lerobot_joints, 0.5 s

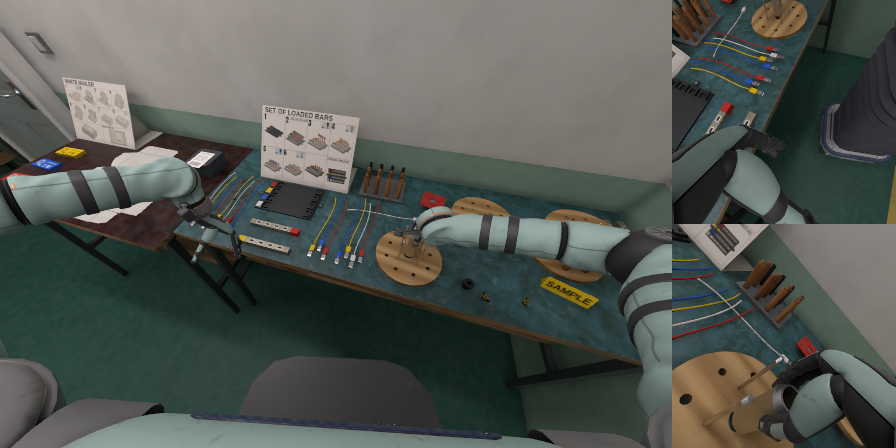R joints 62 55 -83 102 55 -78 116, 505 -218 104, 0 0 -100, 96 -26 0, 27, tips 13 18 105, 21 57 106, 6 59 105. L joints 67 78 -80 104 129 -84 22, 360 310 190, -61 20 -77, -54 60 59, 81, tips 13 10 103, 20 -89 104, 6 -89 105. Torso joints 383. Base. Head 3 49. Camera 81 5 661, 65 3 -76, 5 -100 0
{"right_j1.pos": 61.8, "right_j2.pos": 54.6, "right_j3.pos": -83.2, "right_j4.pos": 101.6, "right_j5.pos": 54.6, "right_j6.pos": -77.5, "right_j7.pos": 116.0, "right_grip.pos": 34, "right_thumb_x.pos": 13.0, "right_thumb_y.pos": 18.3, "right_thumb_z.pos": 104.5, "right_index_x.pos": 20.7, "right_index_y.pos": 57.4, "right_index_z.pos": 105.5, "right_middle_x.pos": 5.6, "right_middle_y.pos": 58.9, "right_middle_z.pos": 105.2, "left_j1.pos": 66.6, "left_j2.pos": 78.0, "left_j3.pos": -79.7, "left_j4.pos": 103.7, "left_j5.pos": 129.2, "left_j6.pos": -84.1, "left_j7.pos": 22.0, "left_grip.pos": 100, "left_thumb_x.pos": 13.1, "left_thumb_y.pos": 10.0, "left_thumb_z.pos": 103.4, "left_index_x.pos": 19.7, "left_index_y.pos": -89.2, "left_index_z.pos": 104.3, "left_middle_x.pos": 5.6, "left_middle_y.pos": -89.2, "left_middle_z.pos": 105.2, "t1.pos": 383.4, "forward.pos": 0.0, "left.pos": 0.0, "turn_left.pos": 0.0, "pan.pos": 3.0, "tilt.pos": 48.6}

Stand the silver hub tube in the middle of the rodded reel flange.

{"right_j1.pos": 60.0, "right_j2.pos": 54.5, "right_j3.pos": -83.3, "right_j4.pos": 104.6, "right_j5.pos": 48.6, "right_j6.pos": -80.8, "right_j7.pos": 121.3, "right_grip.pos": 15, "right_thumb_x.pos": 13.7, "right_thumb_y.pos": 28.1, "right_thumb_z.pos": 102.6, "right_index_x.pos": 19.9, "right_index_y.pos": 52.1, "right_index_z.pos": 104.4, "right_middle_x.pos": 5.4, "right_middle_y.pos": 53.3, "right_middle_z.pos": 103.4, "left_j1.pos": 66.6, "left_j2.pos": 78.0, "left_j3.pos": -79.7, "left_j4.pos": 103.7, "left_j5.pos": 129.2, "left_j6.pos": -84.1, "left_j7.pos": 22.0, "left_grip.pos": 100, "left_thumb_x.pos": 13.1, "left_thumb_y.pos": 9.6, "left_thumb_z.pos": 103.5, "left_index_x.pos": 19.8, "left_index_y.pos": -89.2, "left_index_z.pos": 104.4, "left_middle_x.pos": 5.7, "left_middle_y.pos": -89.4, "left_middle_z.pos": 105.1, "t1.pos": 383.2, "forward.pos": 0.0, "left.pos": 0.0, "turn_left.pos": 0.0, "pan.pos": 2.9, "tilt.pos": 48.6}
